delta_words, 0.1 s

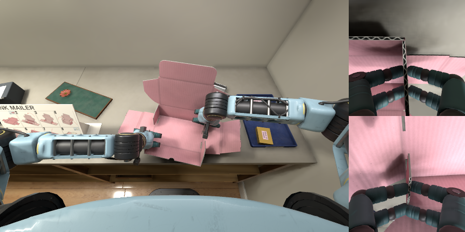R 143 546 317, 9 94 32, -96 0 27, 0, tips 19 -3 105, 19 9 112, -19 4 102, -19 -5 106. L -108 569 250, 12 86 50, -98 0 22, 0, tips 19 7 109, 19 -9 110, -19 -8 109, -19 9 110. Base. Head 0 58. Camera 605, 0 85 53, 100 0 0

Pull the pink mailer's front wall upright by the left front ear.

R right 1 down 8 near 1 tipnear 1t500507496i500481480m500489495r500513490 L down 1 away 1 tipaway 0t500497497i500508494m500506495r500493494 B500500500
